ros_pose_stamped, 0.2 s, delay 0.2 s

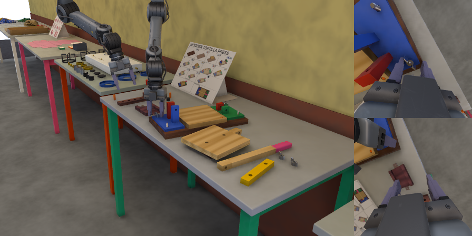R 272 16 975, 19 22 -96, 3 -97 -22, 70. L 413 127 871, -1 0 -100, -49 -87 0, 46. Base. Camera 1747 -154 1407, -89 25 -38, 27 96 0
right_pose: {position: {x: 0.2718, y: 0.0162, z: 0.9754}, orientation: {x: -0.989, y: -0.005, z: -0.098, w: 0.112}}
right_gripper: {position: 0.0700}
left_pose: {position: {x: 0.4129, y: 0.1274, z: 0.8711}, orientation: {x: 0.967, y: -0.255, z: -0.004, w: 0.000}}
left_gripper: {position: 0.0457}
base: {forward: 0.0000, left: 0.0000, turn_left: 0.000}

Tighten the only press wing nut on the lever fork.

right_pose: {position: {x: 0.2723, y: 0.0158, z: 0.9755}, orientation: {x: -0.989, y: -0.005, z: -0.098, w: 0.112}}
left_pose: {position: {x: 0.4217, y: 0.1326, z: 0.8714}, orientation: {x: 0.967, y: -0.256, z: -0.002, w: 0.000}}
left_gripper: {position: 0.0458}
base: {forward: 0.0002, left: 0.0001, turn_left: 0.000}
